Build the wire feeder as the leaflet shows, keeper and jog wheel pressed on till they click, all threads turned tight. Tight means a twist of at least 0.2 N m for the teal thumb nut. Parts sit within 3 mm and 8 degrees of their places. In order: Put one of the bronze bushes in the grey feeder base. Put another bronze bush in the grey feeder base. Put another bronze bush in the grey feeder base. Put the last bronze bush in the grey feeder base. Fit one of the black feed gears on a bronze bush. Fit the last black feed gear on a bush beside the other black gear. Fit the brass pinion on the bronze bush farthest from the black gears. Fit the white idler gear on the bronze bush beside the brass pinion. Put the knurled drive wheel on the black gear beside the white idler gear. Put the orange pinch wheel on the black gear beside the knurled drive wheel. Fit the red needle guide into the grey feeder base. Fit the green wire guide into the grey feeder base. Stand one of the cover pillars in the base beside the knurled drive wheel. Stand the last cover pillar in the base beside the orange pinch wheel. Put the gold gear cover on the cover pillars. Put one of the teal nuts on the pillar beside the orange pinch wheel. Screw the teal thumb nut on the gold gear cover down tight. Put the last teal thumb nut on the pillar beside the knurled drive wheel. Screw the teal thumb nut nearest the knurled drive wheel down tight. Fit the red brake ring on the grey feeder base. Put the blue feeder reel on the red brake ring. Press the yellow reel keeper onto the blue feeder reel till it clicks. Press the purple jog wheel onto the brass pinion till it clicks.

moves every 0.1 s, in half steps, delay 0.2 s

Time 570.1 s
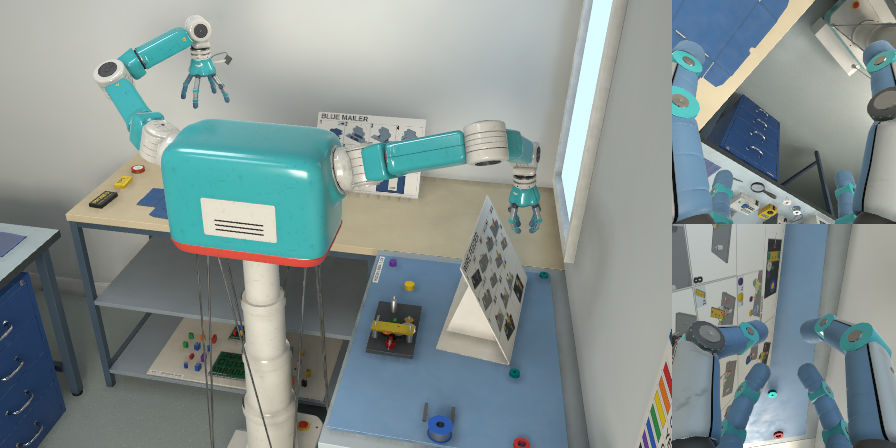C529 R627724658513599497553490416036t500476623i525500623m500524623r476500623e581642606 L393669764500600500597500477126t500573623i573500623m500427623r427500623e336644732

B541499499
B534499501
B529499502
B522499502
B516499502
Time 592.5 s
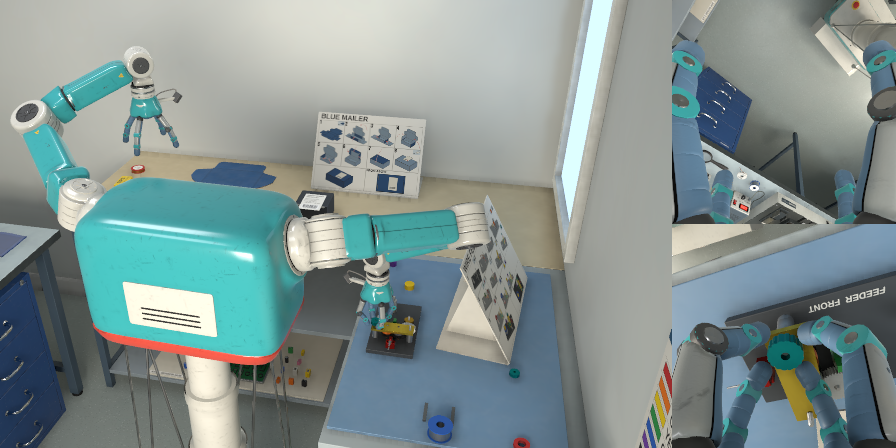C529 R522770608500600500589500546031t500477624i522500624m500522623r478500624e565675567 L371669668500600500597500477126t500573623i573500623m500427623r427500623e313644637

R500498500502398501500e494486515
R501498498500398500500
R499496497500398500500
R499498497502396501500
R501498498502396501500
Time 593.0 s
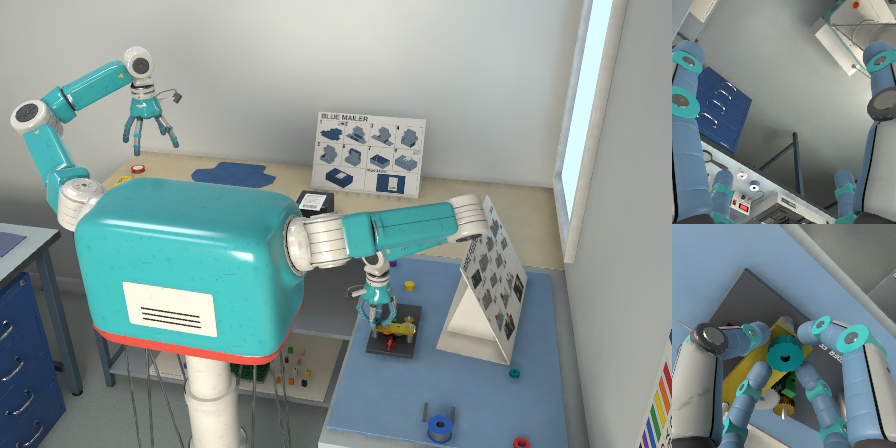C529 R522770608500600500510500599031t500477624i522500624m500522623r478500624e564671570 L371669668500600500597500477126t500573623i573500623m500427623r427500623e313644637

R500496500500402500500
R498496499500426500500
R500496500500454500500e495490509 Le501500498
R501498498500478500500
hold
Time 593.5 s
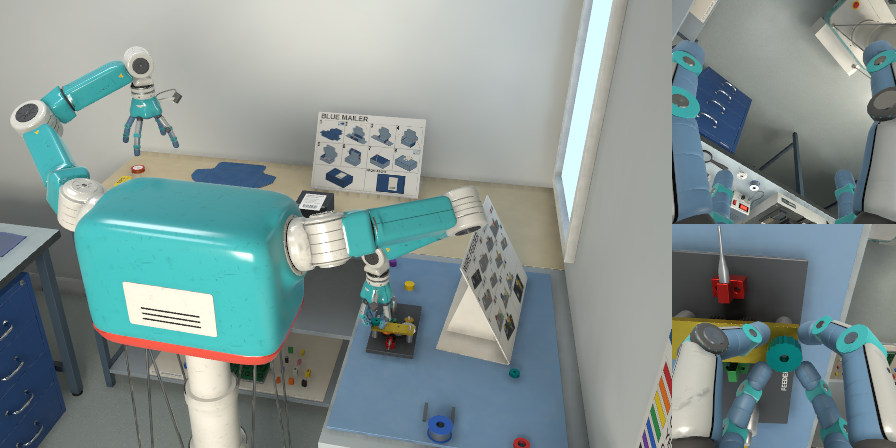C529 R522770608500600500431500573031t500477624i522500624m500522623r478500623e563669573 L371669668500600500597500477126t500573623i573500623m500427623r427500623e313644636

hold
hold
Rt500505500i495500500m500496500r505500500
R499498497500502500500t500506500i494500500m500495500r506500500
Rt500506500i494500500m500495500r506500500
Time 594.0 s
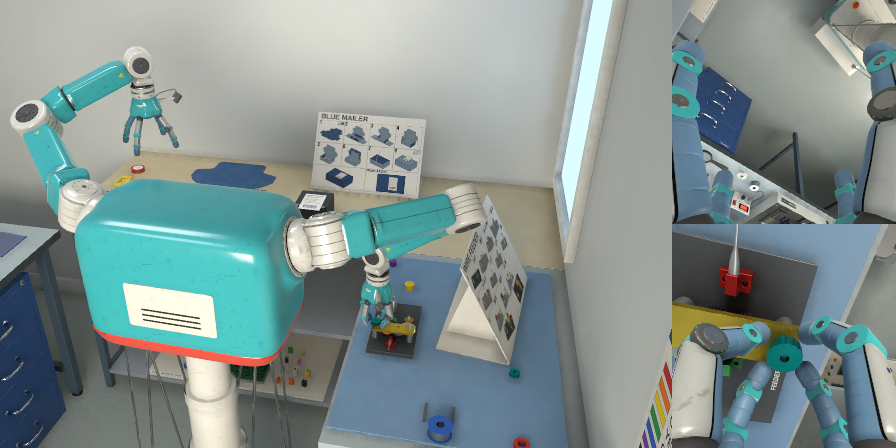C529 R522770608500600500429500571031t500478624i522500624m500522623r478500624e563668573 L371669668500600500597500477126t500573623i573500623m500427623r427500623e314644636

R499498497500502500500t500506500i494500500m500499500
R499498497500504500500t500503498i494500497m500494497r506500497
R501498498500512500500t500506496i490500494m500489495r512500494
R500498500500548500500t500507495i489500493m500487494r514500493
R499498497500586500500
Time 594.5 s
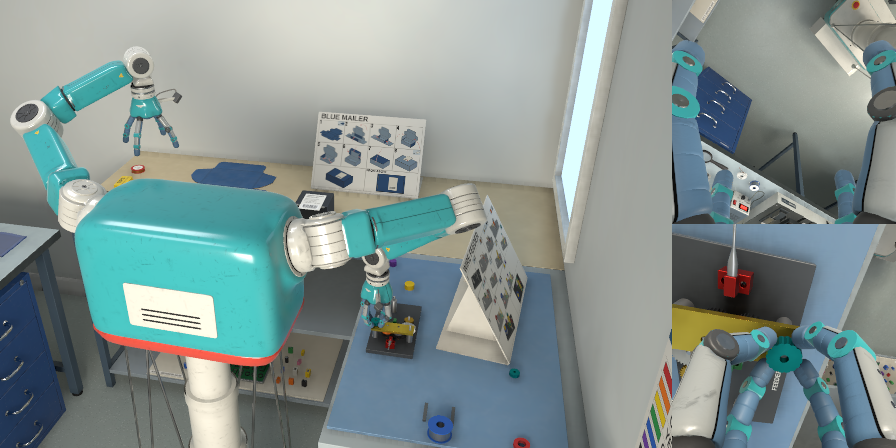C529 R522770608500600500432500573022t500483624i517500624m500519623r482500624e564669573 L371669668500600500597500477126t500573623i573500623m500427623r427500623e314644636

R499496497500600500500i489500495r512500494
R501496498498604499500e501512494
R501496498498606499500
R501496498501606498500t500507497i487500494m500487494r513500494
R501496498501604498500i489500495m500489495r511500495
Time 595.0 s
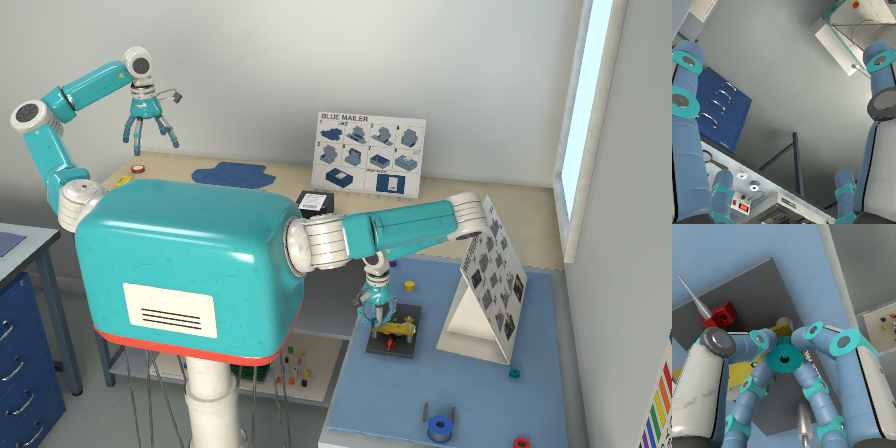C529 R522770608500600500508501600021t500484622i517500623m500518623r483500623e565672570 L371669668500600500597500477126t500573623i573500623m500427623r427500623e313644636

R501496498498604499500i487500494m500487494r513500494e502510492
R501496498498606499500t500509496i486500493m500486493r514500493 Le501506503
R502496496498606499500t500510495i484500492m500484492r516500492
R502496496500606500500
R502496496500606500500e502506492
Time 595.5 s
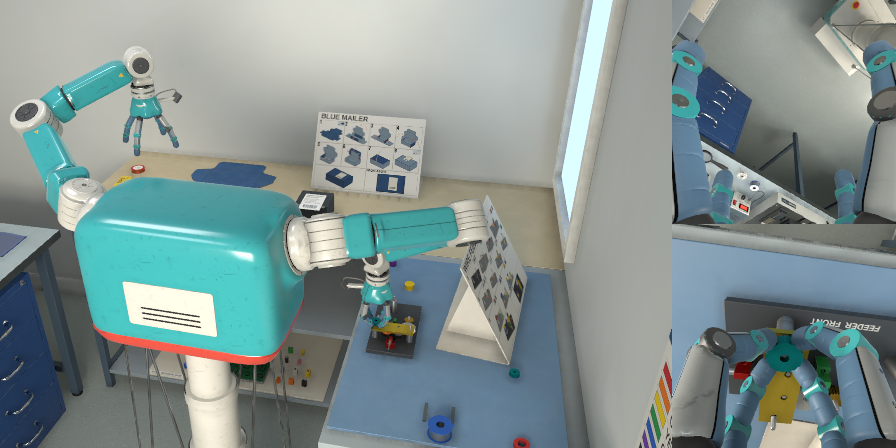C529 R522770609500600500588500548021t500484623i517500623m500518623r483500623e566676567 L371669668500600500597500477126t500573623i573500623m500427623r427500623e314645637

R500496496499604497500
R500496496498604499500
R500496496498604499500
R500496496498604499500
R500496496498606499500
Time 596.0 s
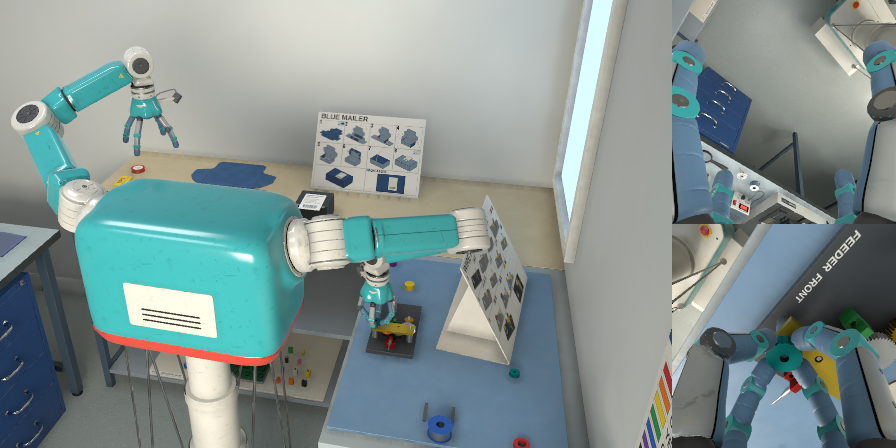C529 R522770609500600500587500451020t500484623i517500623m500517622r483500623e566679564 L371669669500600500597500477126t500573623i573500623m500427623r427500623e314645637

R500496496498606499500e501506494
R500496496499604497500
R498496495499604497500
R498496495500606500500
R497496496500606500500
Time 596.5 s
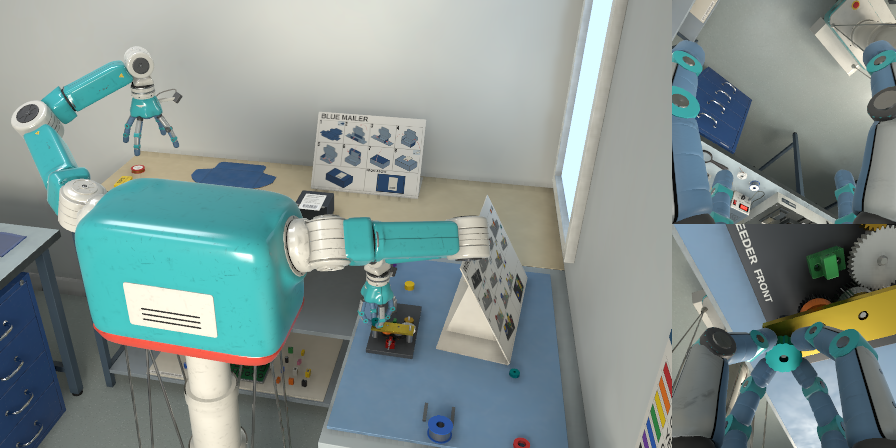C529 R522770609500600500496500400020t500484623i516500623m500517622r483500623e566683562 L371669669500600500597500477126t500573623i573500623m500427623r427500623e314645637

R497494496498606499500
R497496496498604499500e501508494
R497496496500604500500
R497494496500606500500
R497494496500606500500t500507497i490500495m500490496r511500495
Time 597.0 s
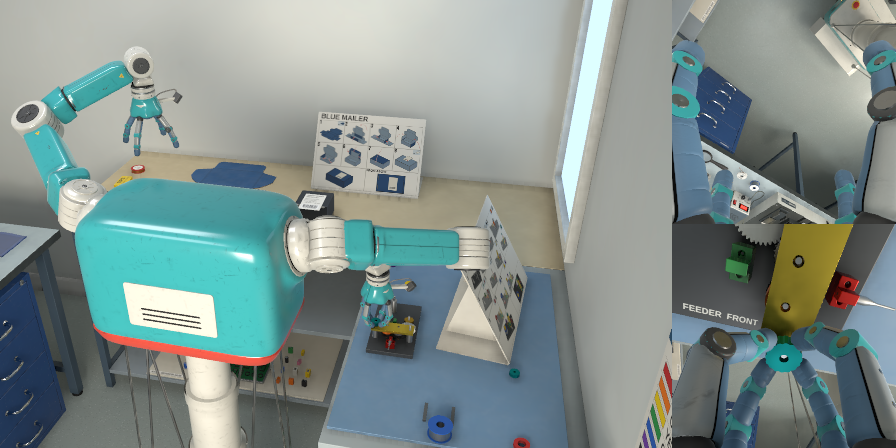C529 R522770609500600500419500441020t500484623i516500623m500517622r483500623e566686559 L371669668500600500597500477126t500573623i573500623m500427623r427500623e314645637

R498496499498604499500t500508496i488500494m500489495r513500494
R498496499498604499500t500509495i487500493m500486493r515500492e498512495
R498494499500596500500t500508496i488500494m500488494r514500493
R498496499500562500500t500507497i490500495m500489495r512500494
R498494499500522500500
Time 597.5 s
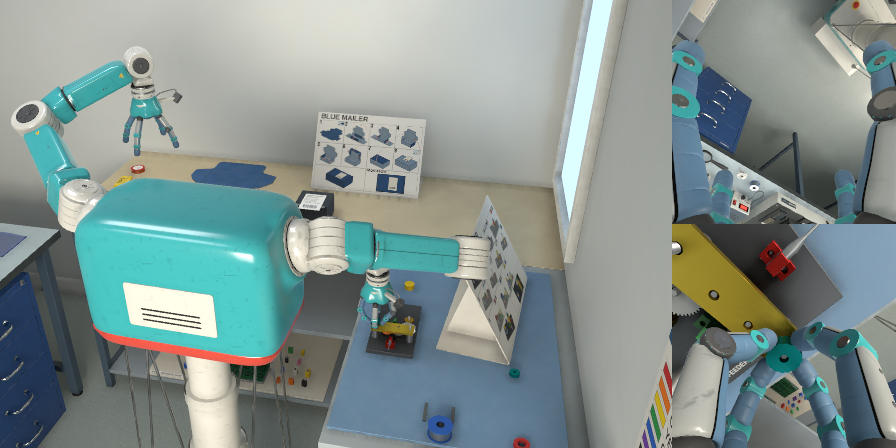C529 R522770608500600500406500535021t500484623i516500623m500518623r483500623e566690556 L371669668500600500597500477126t500573623i573500623m500427623r427500623e314645637

hold
hold
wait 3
R496492498
hold
hold
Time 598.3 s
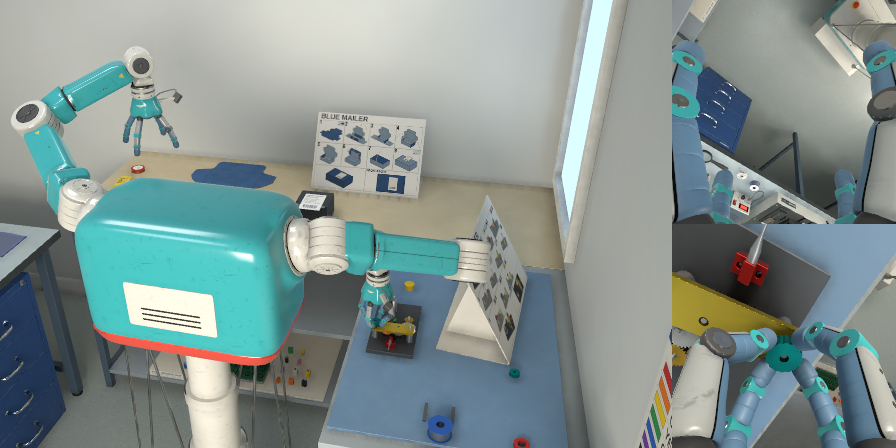C529 R522770608500600500414500551021t500483623i517500623m500518623r482500623e566691556 L371669668500600500597500477126t500573623i573500623m500427623r427500623e314645637

Rt500509495i487499493m500487493r514499493
Rt500510495i486499493m500485493r516499492
Rt500505498i493500497m500492497r508500497
Rt500499500i500500501m500500501r500500501
Rt500498500i502500500m500502500r498500500
R498494499500498500500t500497500i503500500m500503500r498500500
R501496498500474500500t500497500i504500500m500504500r497500499
R501498498500434500500i503500500m500503500
R499500497500406500500i502500500
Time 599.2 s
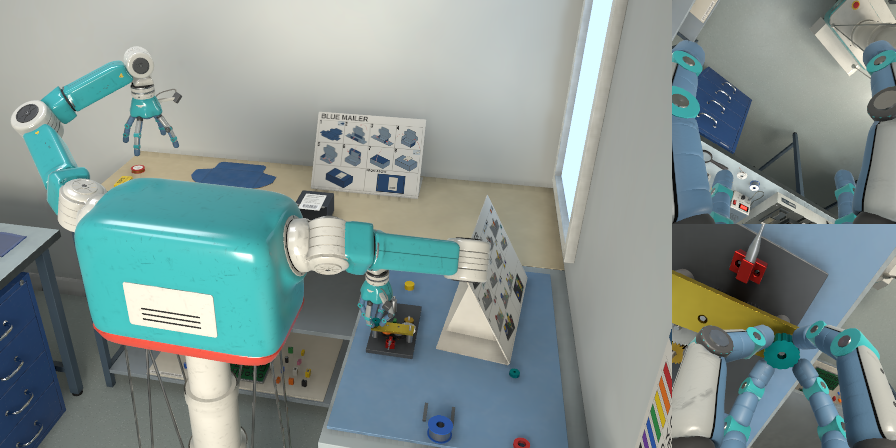C529 R522770608500600500412500548026t500480623i519500623m500520623r480500624e566690556 L371669668500600500597500477126t500573623i573500623m500427623r427500623e314645637

R501498498502398501500i502500500e502484510
R501498498502398501500
R499496497500398500500
R499498497500398500500e501484512
R501498498502396501500
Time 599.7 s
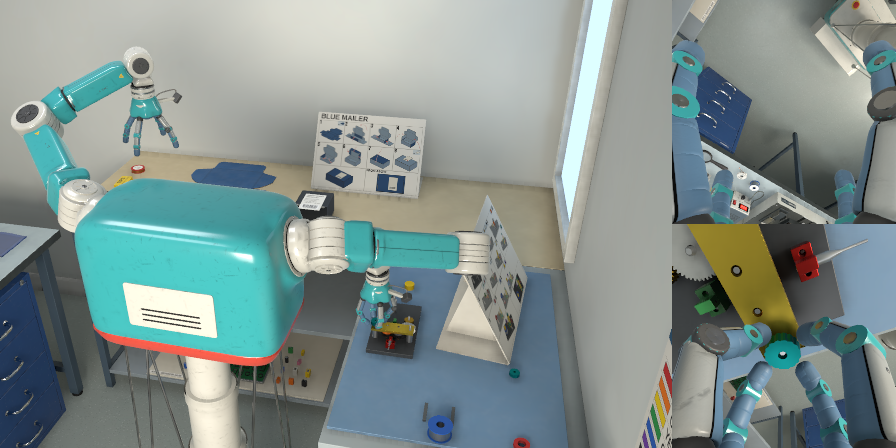C529 R522770608500600500411500454030t500478623i522500623m500522623r478500623e566687559 L371669668500600500597500477126t500573623i573500623m500427623r427500623e314645637

R500496500502396501500
R501496498500398500500
R499498497500398500500
R500498500501396503500e498484512
R500498500501396503500
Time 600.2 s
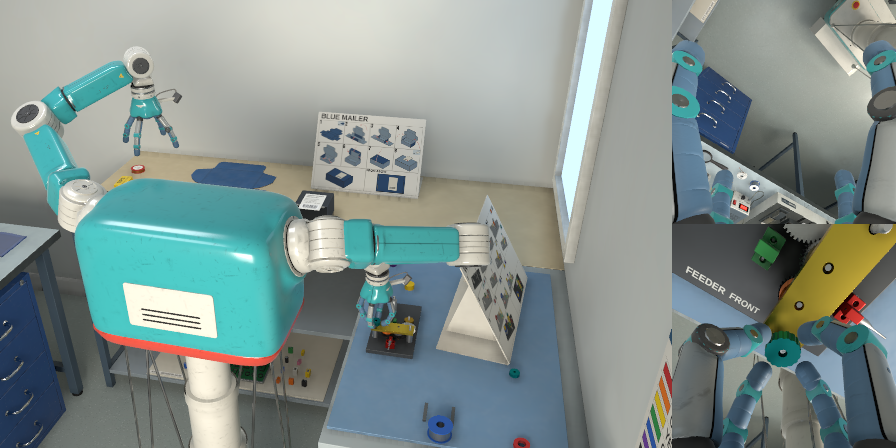C529 R522770608500600500480500402030t500478623i522500623m500522623r478500623e566683561 L371669668500600500597500477126t500573623i573500623m500427623r427500623e314645637

R501498498502396501500
R499498497500398500500
R499496497500398500500
R500496500502396501500e499484511
R500498500502396501500
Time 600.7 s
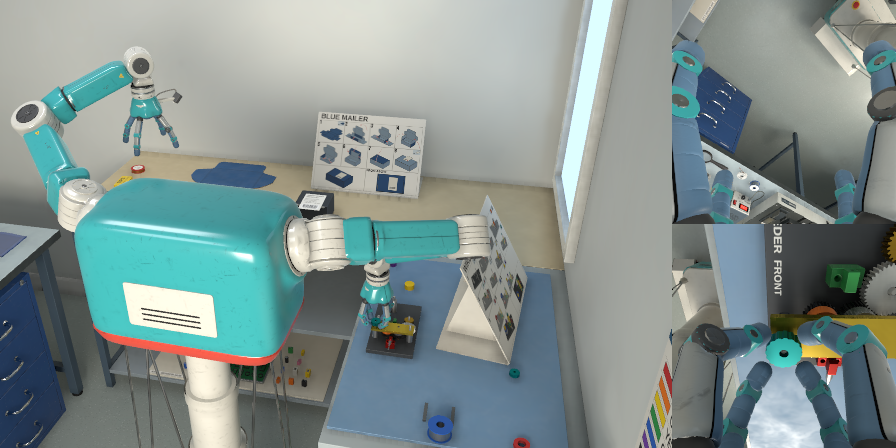C529 R522770608500600499570500429030t500478623i522500623m500522623r478500623e566680564 L371669668500600500597500477126t500573623i573500623m500427623r427500623e314645637

R499498497502398501500
R499496497501398503500
R501496498500396500500e498482512
R500498500500396500500
R498498499500396500500
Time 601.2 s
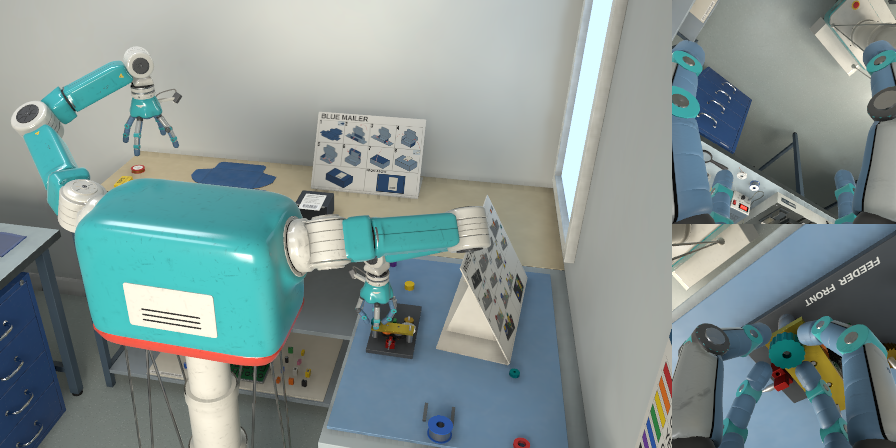C529 R522770608500600500598500518030t500478623i522500623m500522623r478500623e566676566 L371669668500600500597500477126t500573623i573500623m500427623r427500623e314645637

R501498498502396501500
R501498498502398501500
R499498497500398500500
R498496499500396500500e494486515
R498498499499396502500
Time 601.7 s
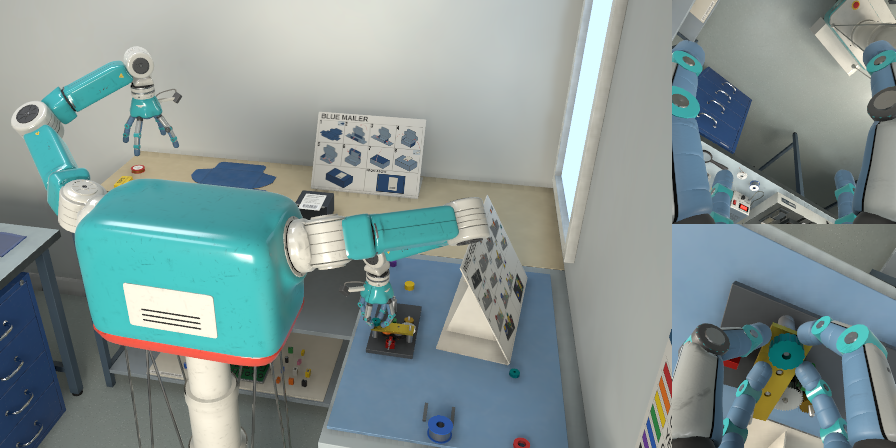C529 R522770608500600500539500592030t500478623i522500623m500522623r478500623e565673569 L371669668500600500597500477126t500573623i573500623m500427623r427500623e314645637

R500498500501398503500
R501498498502396501500
R501496498502412501500e495486513
R498498499500440500500
R500500500500468500500
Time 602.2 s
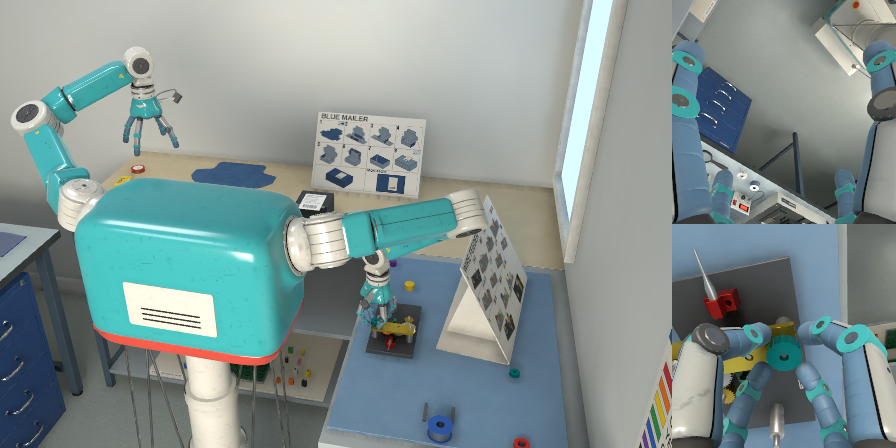C529 R522770608500600500446500584030t500478623i522500623m500522623r478500623e564669572 L371669668500600500597500477126t500573623i573500623m500427623r427500623e313644637

hold
hold
R499496497500500500500
hold
hold
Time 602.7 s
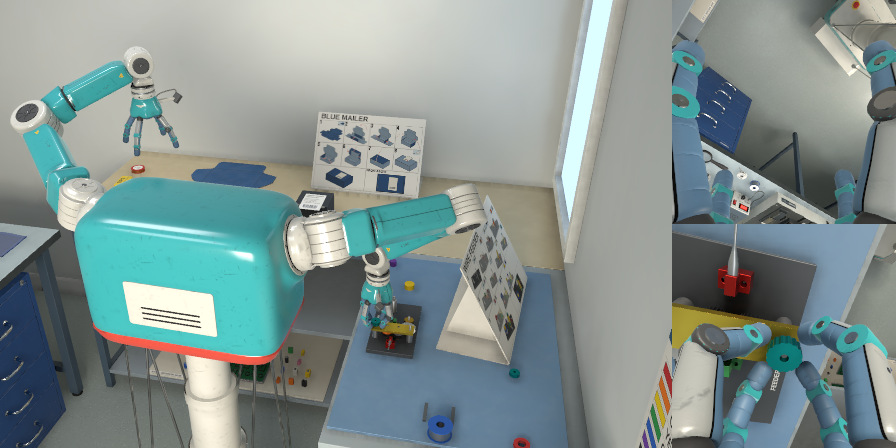C529 R522770608500600500429500571030t500478623i522500623m500522623r478500623e564668573 L371669668500600500597500477126t500573623i573500623m500427623r427500623e313644637

hold
hold
R501500498
hold
R499500497
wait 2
Rt500505500i495500500m500496500r505500500
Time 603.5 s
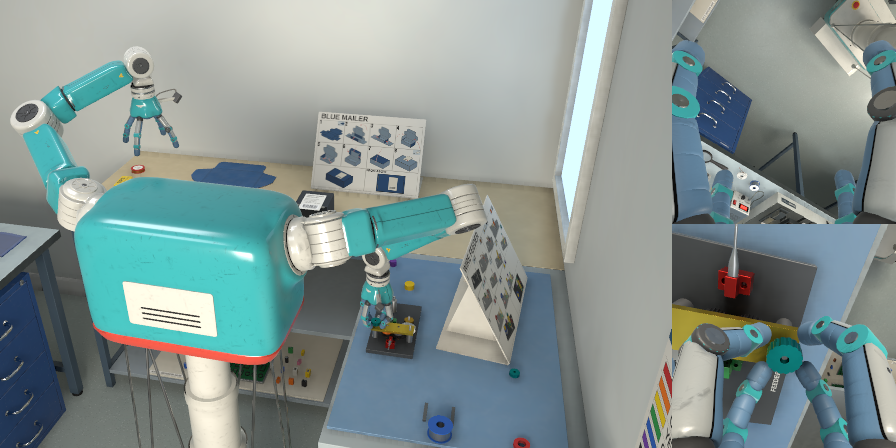C529 R522770608500600500429500571030t500478623i522500623m500522623r478500623e564669573 L371669668500600500597500477126t500573623i573500623m500427623r427500623e313644637

Rt500506500m500495500
R500498500500502500500t500506500i494500500m500495500r506500500
Rt500505500i494500500m500499500r501500500
R499498497500504500500t500503498i496500498m500495498r506500498
R499498497500512500500t500508496i491500495m500488495r512500495
R500498500501548498500t500510494i487500493m500483492r517500492
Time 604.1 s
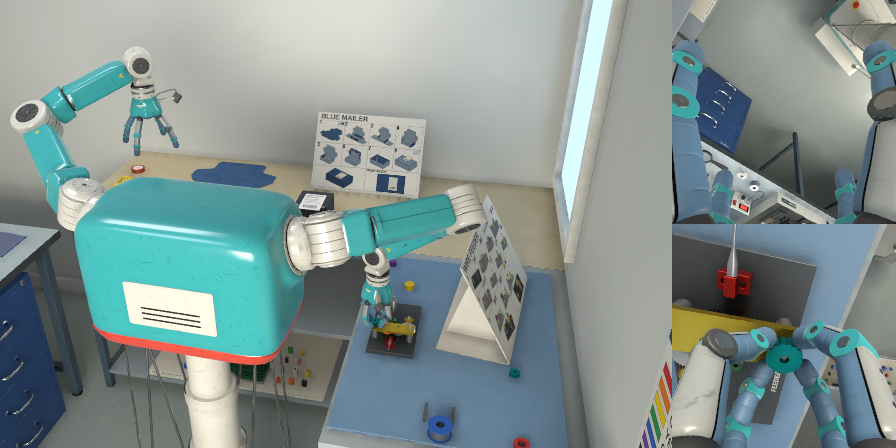C529 R522770608500600500430500572023t500484624i517500624m500520624r480500624e564669573 L371669668500600500597500477126t500573623i573500623m500427623r427500623e313644637

R500498500499586497500t500508496i491500495m500487494r514500493
R500496500500602500500r513500494
R501496498500604500500m500487494
R501496498498606499500r512500494e504506493
R503496499498606499500t500508496i489500495m500485493r514500493
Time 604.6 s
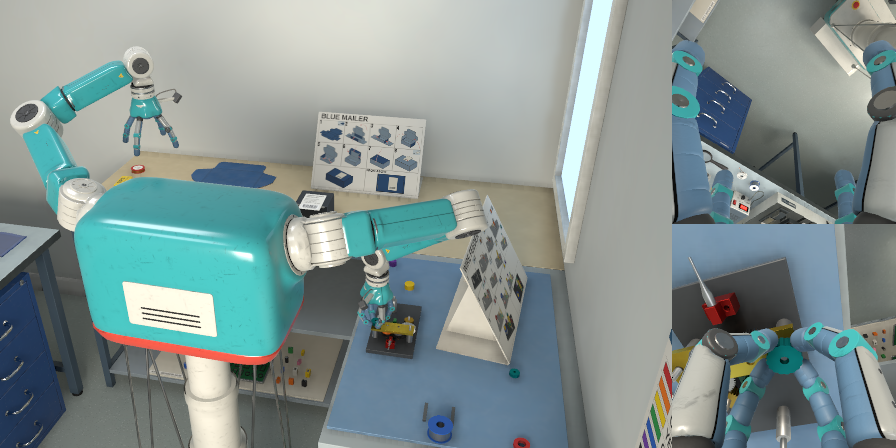C529 R522770608500600500487500599021t500485623i516500623m500519623r482500623e565672570 L371669668500600500597500477126t500573623i573500623m500427623r427500623e313644637

R503496499499606497500t500509495i487500493m500483491r515500492
R504496497499606497500t500511495i486500493m500482491r517500492
R504496497500606500500
R504496497500606500500
R503496495499606497500t500511494
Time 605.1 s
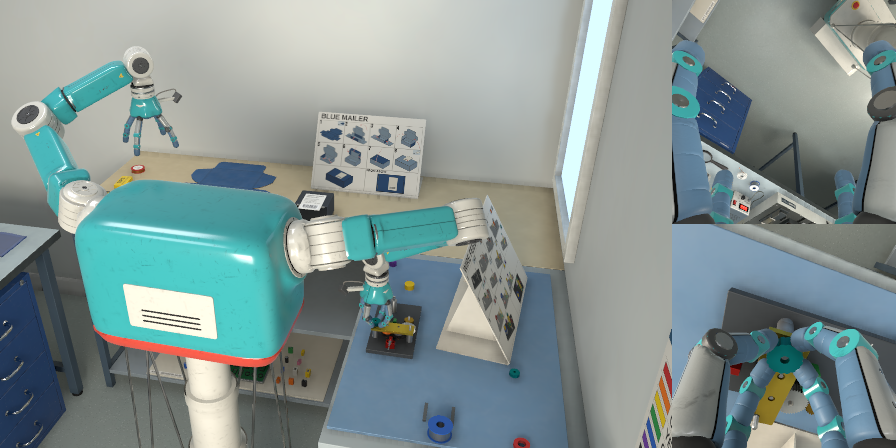C529 R522771609500600500577500564021t500485623i516500623m500518623r482500623e565676567 L371669668500600500597500477126t500573623i573500623m500427623r427500623e314645637

R503496495499608497500e502506492
R503496495498606499500
R503496495498604499500
R501496494498606499500
R501496494498604499500
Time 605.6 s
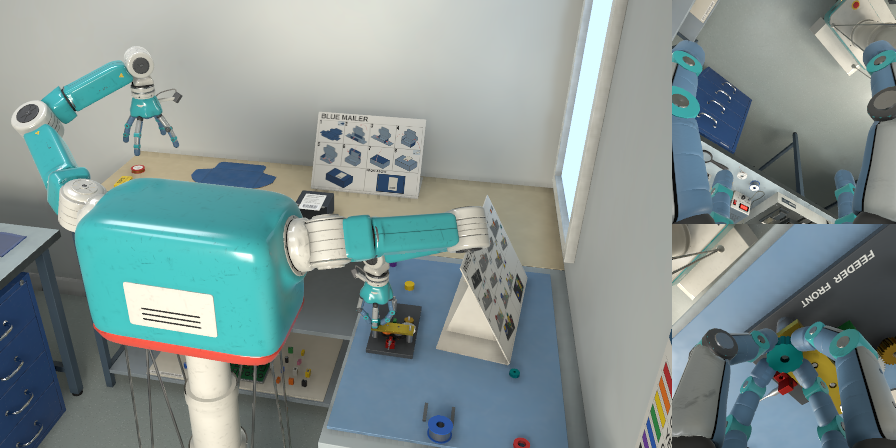C529 R522771609500600500595500469021t500484623i516500623m500518623r482500623e566679565 L371669669500600500597500477126t500573623i573500623m500427623r427500623e314645637

R501496494498606499500
R499496493498606499500e502506492
R499496493498606499500
R499496493498606499500
R499496493498606499500
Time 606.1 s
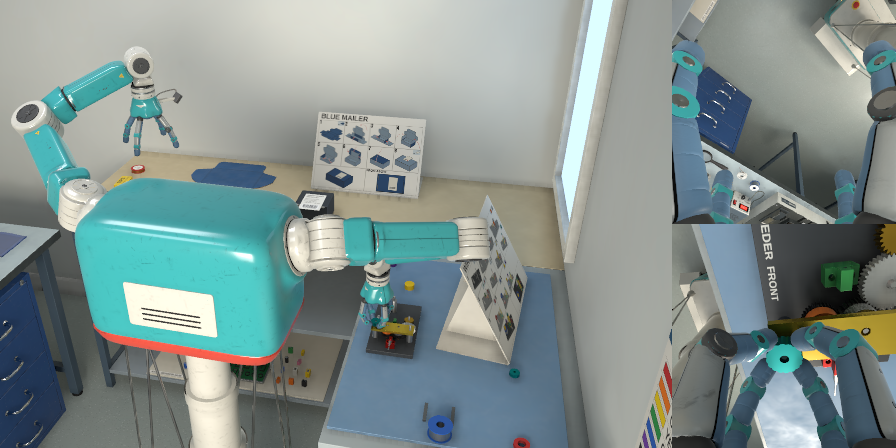C529 R522771609500600500516500401021t500484623i516500623m500518623r482500623e566682562 L371669669500600500597500477126t500573623i573500623m500427623r427500623e314645637

R497496494498604499500
R497496494498604499500
R497496494500604500500e499510493
R496496495500606500500
R496496495498606499500
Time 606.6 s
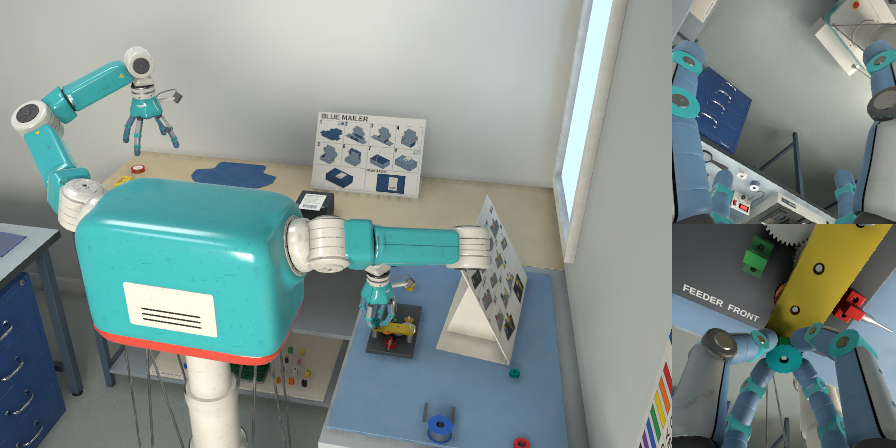C529 R523771609500600500433500426020t500484623i516500622m500518623r482500624e566686559 L371669668500600500597500477126t500573623i573500623m500427623r427500623e314645637

R495496497498606499500
R496496498500606500500e499512493
R496496498500604500500
R496494498500598500500t500509495i490500495m500485493r515500492
R497496501500560500500t500507496i492500496m500488494r513500493
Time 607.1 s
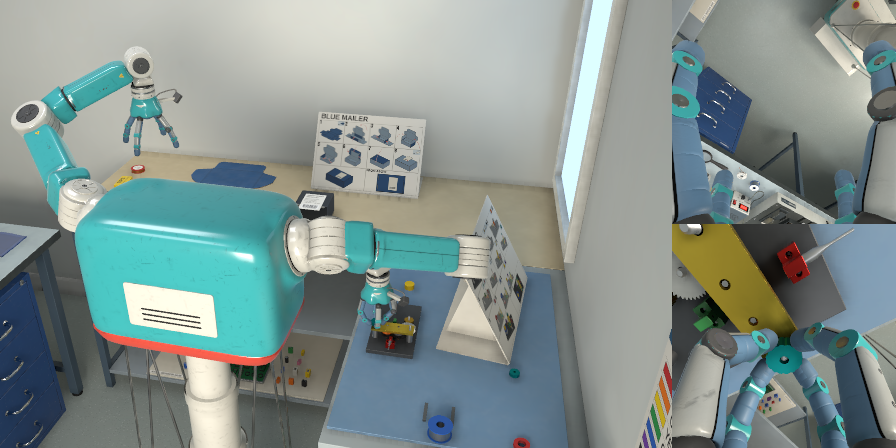C529 R522771608500600500401500517020t500485623i516500622m500518623r482500624e566690557 L371669668500600500597500477126t500573623i573500623m500427623r427500623e314645637

R497496501500520500500
Rt500508496i491500496m500487493
Rt500510496i489500495m500485493r515500493
Rt500508497i491500496m500488495r512500495
Rt500503499i497500499m500496499r504500499
